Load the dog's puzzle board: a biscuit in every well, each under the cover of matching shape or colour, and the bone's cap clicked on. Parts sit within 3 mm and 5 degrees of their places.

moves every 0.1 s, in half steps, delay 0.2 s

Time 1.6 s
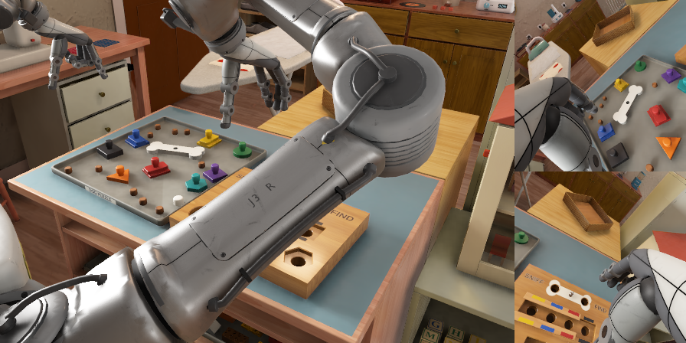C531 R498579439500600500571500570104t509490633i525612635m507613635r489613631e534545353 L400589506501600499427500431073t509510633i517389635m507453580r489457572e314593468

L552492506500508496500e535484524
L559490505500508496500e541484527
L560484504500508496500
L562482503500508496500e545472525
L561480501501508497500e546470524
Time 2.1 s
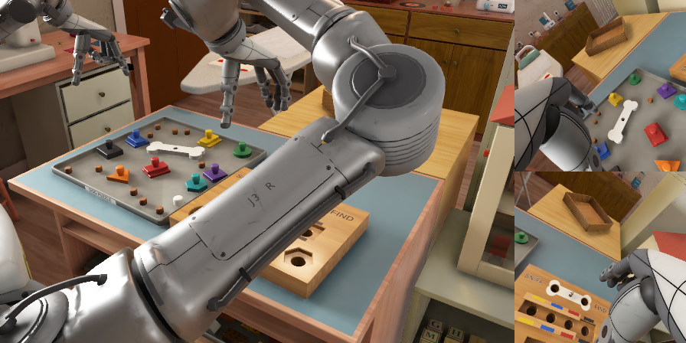C531 R498579439500600500571500570104t509490633i525612635m507613635r489613631e534545353 L414587508504600497423501436073t509510633i517389635m507453580r489457572e324590475

L560476499501506497500e548470523
L558474500503506498500e546466519
L554472501e540458513
L548470499503504498500e536456509
L543470498506504499500e535458507
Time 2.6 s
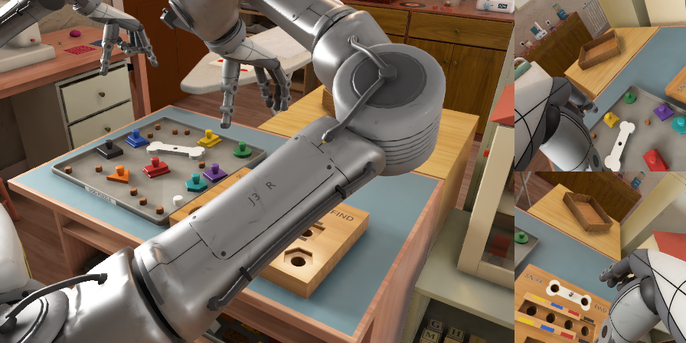C531 R498580439500600500571500570104t509490633i525612635m507613635r489613631e534545353 L430581510504600496419501442073t509510633i517389635m507453580r489457572e335581480

L538472498506502499500e531460505
L531472498506500499500e527462503
L525474499e522468501
L521478499504500500500e519472500
L515482498504500500500e516476500
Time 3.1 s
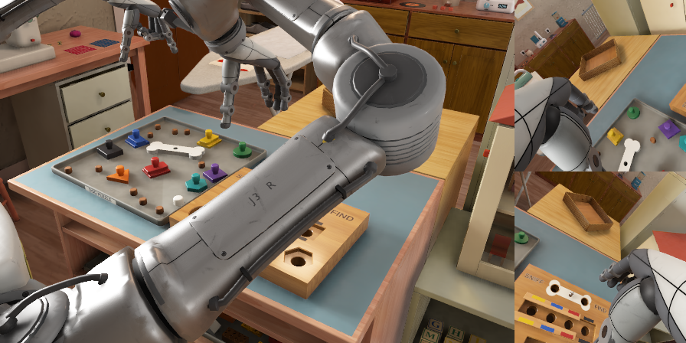C531 R498580439500600500571500570104t509490633i525612635m507613635r489613631e534545353 L441573511504600500418503444073t509510633i517389635m507453580r489457572e343570482

L510486497e511482498
L505490497502500499500
hold
L501500497
hold
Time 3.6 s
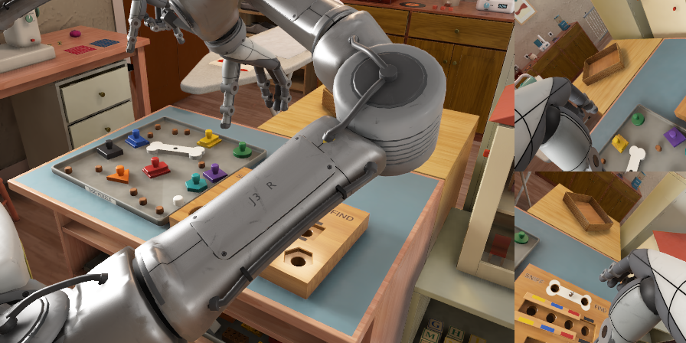C531 R498580439500600500571500570104t509490633i525612635m507613635r489613631e534545353 L445569511504600502418505444073t509510633i517389635m507453580r489457572e346564481

hold
hold
hold
L499500494
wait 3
R516500476 L505508497500502500500t501495501i500504501
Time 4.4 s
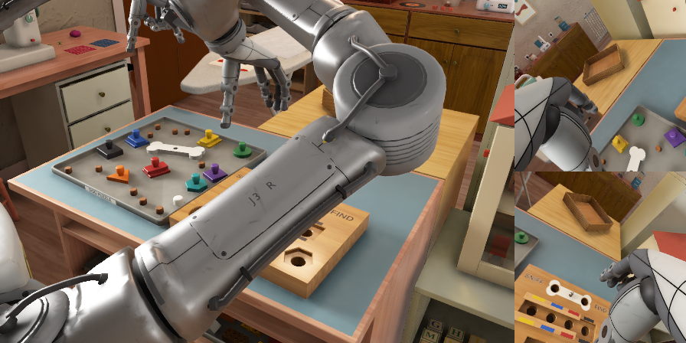C531 R498580439500600500571500570104t509490633i525612635m507613635r489613631e534545353 L445569511504600503418505444073t509510633i517389635m507453580r489457572e346564481

R534500455 L511518498500506500500t501491501i499507501
R544500444 L519530496502508499500t502489500i500509500
R542502445 L524542497502510499500t502490500i500505499
R540502446 L528554500500510500500t502491499i500504498
R541502448 L532564502500510500500t502490496i500505499
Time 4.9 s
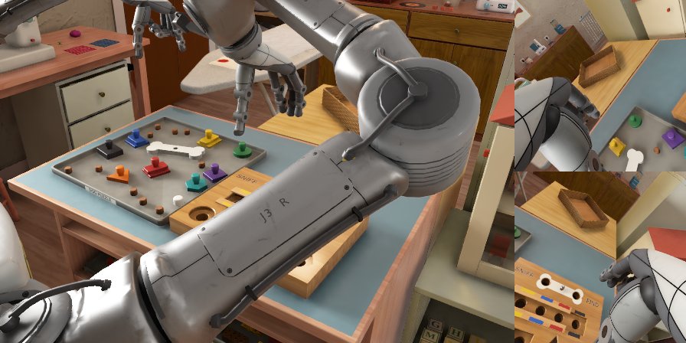C531 R505579430500600500571500570104t509490633i525612635m507613635r489613631e538546345 L448573511505600503415506447057t510499634i516400637m507453580r489457572e346565482

R541500448 L531568501500510500500t503490492i500507496
R541500448 L531568501500510500500t503490490i500509493
R540500446 L528568500500510500500t502491492i499509490
R540502446 L528570500502512499500t502490496i500509492e515528510
R542502445 L525572499502512499500i501510496e511526507
